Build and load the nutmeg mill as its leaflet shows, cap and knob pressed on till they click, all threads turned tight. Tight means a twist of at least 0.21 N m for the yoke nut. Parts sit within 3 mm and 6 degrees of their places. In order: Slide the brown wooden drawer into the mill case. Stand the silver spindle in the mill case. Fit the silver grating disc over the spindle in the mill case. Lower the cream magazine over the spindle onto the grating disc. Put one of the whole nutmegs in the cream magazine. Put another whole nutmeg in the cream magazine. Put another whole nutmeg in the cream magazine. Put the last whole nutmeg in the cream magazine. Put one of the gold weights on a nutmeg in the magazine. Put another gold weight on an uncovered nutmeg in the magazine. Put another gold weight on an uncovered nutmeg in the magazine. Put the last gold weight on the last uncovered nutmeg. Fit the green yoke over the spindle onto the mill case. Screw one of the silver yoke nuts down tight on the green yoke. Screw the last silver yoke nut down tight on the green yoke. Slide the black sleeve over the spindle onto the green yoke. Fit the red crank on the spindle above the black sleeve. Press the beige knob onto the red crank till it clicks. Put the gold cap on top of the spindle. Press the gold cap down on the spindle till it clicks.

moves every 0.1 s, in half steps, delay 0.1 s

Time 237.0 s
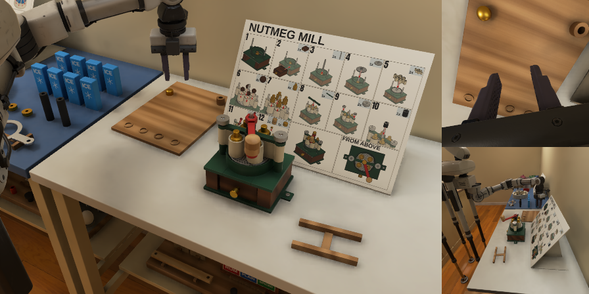C537 R467632514500600501600500503039e389588468

R468538576500500500500
R479542553
R491542527
R497526510
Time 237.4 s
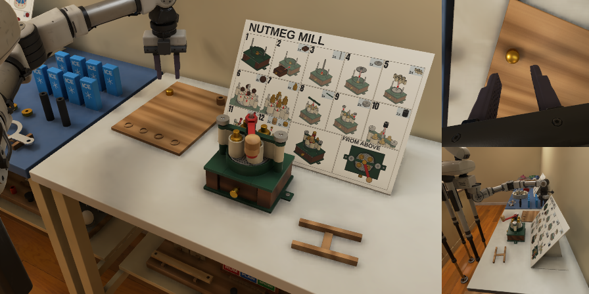C537 R461641528501600501600499503039e392593469

R499508502
hold
hold
R503520499
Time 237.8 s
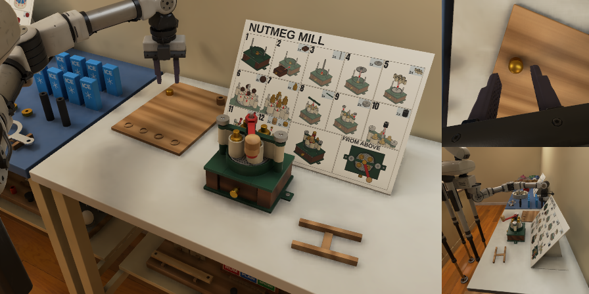C537 R460643529500600501600500503039e392593469

R503540499
R500544500
R499536502
R500522500
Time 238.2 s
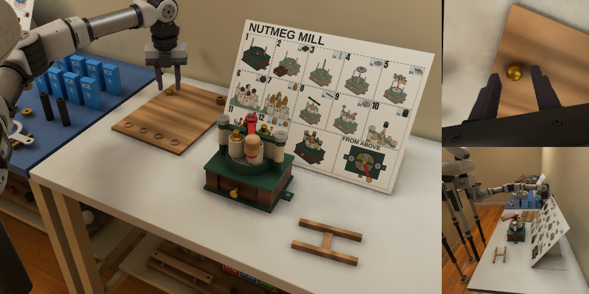C537 R461651529500600501600500503039e391597469

hold
hold
hold
R500500500500500500461
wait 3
